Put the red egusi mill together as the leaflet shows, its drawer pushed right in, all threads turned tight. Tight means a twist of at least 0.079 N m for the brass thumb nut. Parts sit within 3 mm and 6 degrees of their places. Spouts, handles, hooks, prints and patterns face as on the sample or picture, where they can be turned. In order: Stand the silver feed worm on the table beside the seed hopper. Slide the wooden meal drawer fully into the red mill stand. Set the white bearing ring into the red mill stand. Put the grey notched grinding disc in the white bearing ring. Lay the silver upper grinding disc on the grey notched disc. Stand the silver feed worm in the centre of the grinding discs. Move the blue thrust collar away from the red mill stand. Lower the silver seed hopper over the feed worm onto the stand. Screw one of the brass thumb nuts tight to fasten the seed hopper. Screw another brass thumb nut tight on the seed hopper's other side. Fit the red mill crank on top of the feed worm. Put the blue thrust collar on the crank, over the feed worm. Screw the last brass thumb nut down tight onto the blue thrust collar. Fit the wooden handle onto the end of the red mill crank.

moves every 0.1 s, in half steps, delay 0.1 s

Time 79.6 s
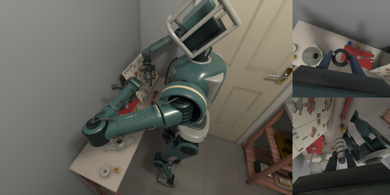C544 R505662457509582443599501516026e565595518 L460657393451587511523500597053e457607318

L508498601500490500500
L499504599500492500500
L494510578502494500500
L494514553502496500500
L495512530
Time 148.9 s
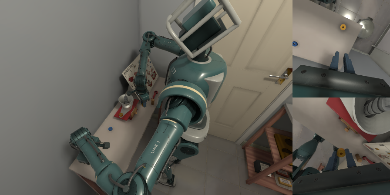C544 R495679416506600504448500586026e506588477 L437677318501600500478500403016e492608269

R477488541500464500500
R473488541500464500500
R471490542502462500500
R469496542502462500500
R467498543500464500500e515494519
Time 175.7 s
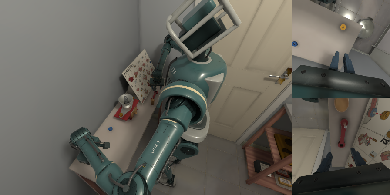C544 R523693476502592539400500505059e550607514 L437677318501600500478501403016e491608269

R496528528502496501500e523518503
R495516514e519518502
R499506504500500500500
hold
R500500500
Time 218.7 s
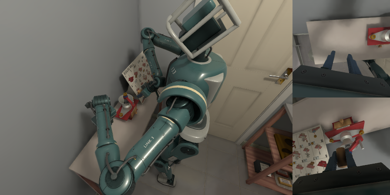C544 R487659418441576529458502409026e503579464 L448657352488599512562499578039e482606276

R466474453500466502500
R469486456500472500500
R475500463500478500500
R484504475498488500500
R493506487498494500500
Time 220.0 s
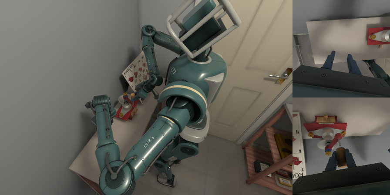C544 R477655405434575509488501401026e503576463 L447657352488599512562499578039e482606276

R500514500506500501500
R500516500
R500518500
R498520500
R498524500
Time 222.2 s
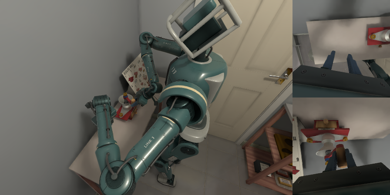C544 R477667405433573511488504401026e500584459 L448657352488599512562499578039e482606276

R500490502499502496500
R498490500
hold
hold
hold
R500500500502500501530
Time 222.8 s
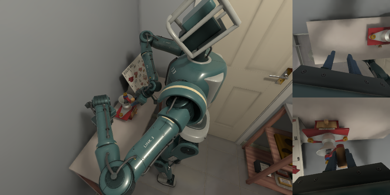C544 R477665405435575511487503401026e501583460 L447657352488599512562499578039e482606276

hold
hold
hold
hold
hold
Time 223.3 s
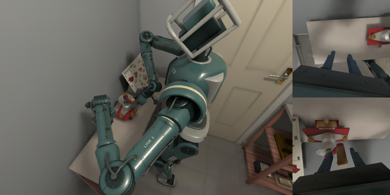C544 R477665405435575512487504401056e501583459 L447657352488599512562499578039e482606276

R506494499
R514482499
R522460497498502499500
R529438493496506493500
R521426503497510488500
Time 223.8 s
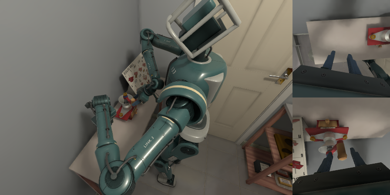C544 R480659404436576512486503401056e501580460 L447657352488599512562499578039e482606276

R504422524496514484500
R498438552494514483500
R507464581492514483500
R518486592494512485500
R526496590496510491500
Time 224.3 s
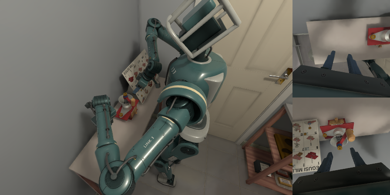C544 R483643417449585514474501403056e511570476 L447657352488599512562499578039e482606276

R526500574499506494500
R521502553
R511502530
hold
R500500502
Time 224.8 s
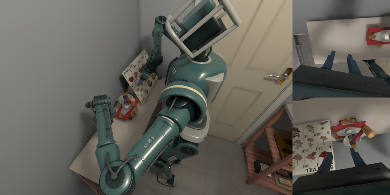C544 R488643432453587515471500404056e524571494 L448657352488599512562499578039e482606276

hold
hold
hold
hold
hold
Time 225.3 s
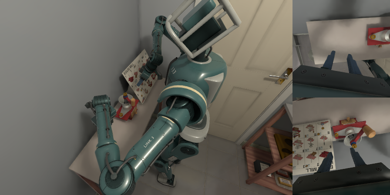C544 R488643432453587515471501404056e525571494 L447657352488599512562499578039e482606276

hold
hold
hold
hold
hold
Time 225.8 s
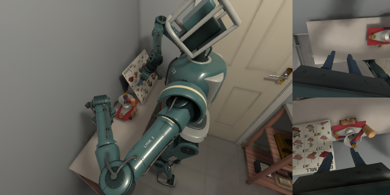C544 R488643432453587515471501404056e525571494 L447657352488599512562499578039e482606276

done
